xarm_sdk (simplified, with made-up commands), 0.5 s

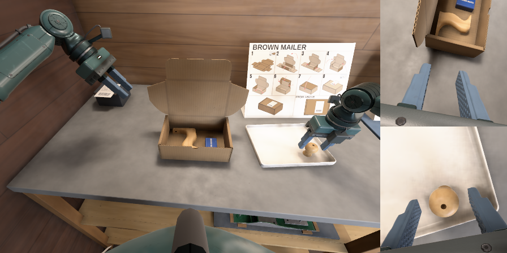R 477 -410 49, 13 -1 -99, -10 -100 0, 62. L 563 199 206, -2 -60 -80, -100 4 0, 34. Base. Head 0 43. Camera 112 0 476, 73 0 -68, 0 -100 0
right.set_servo_cartesian([476.9, -410.0, 48.6, -179.9, -7.6, -5.5])
right.set_gripper_position(479)
left.set_servo_cartesian([563.5, 198.8, 205.9, -179.7, -36.6, -92.5])
left.set_gripper_position(263)
base.move(0.0, 0.0, 0.0)
head.move(0.0, 43.1)

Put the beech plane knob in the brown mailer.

right.set_servo_cartesian([476.8, -410.0, 39.5, -179.9, -7.8, -5.5])
right.set_gripper_position(170)
left.set_servo_cartesian([563.4, 198.9, 205.7, -179.7, -36.6, -92.5])
